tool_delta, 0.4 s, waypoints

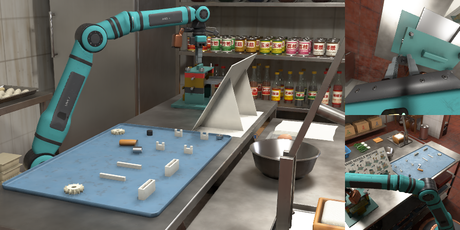R 129 293 2257, 0 100 0, 22 0 -98, 25. Base. Camera 495, 0 25 97, 100 0 0

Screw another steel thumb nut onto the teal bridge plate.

R499500512500500500476 B500500500
